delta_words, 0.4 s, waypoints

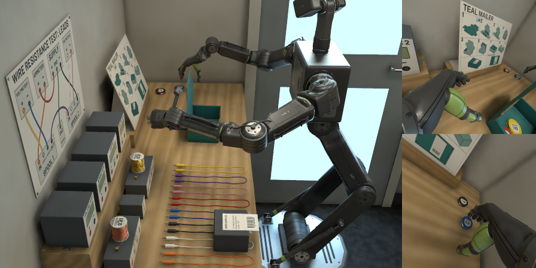R -57 954 2109, -4 100 8, -97 -6 25, 78, tips 15 0 124, 21 93 125, 4 94 126, -13 94 121, -28 95 107. L -140 883 1550, 25 62 74, 95 -1 -31, 84, tips 15 3 125, 21 -96 126, 4 -96 126, -13 -97 122, -27 -97 106. Base. Camera 1051, 0 53 85, 100 0 0

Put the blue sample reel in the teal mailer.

R left 63 down 35 away 56 tipaway 1 cw 1 tipright 2 open 1i500501500l500500500 L right 0 close 1t500500500i500500500m500500500r500501500l500501500 B500500500
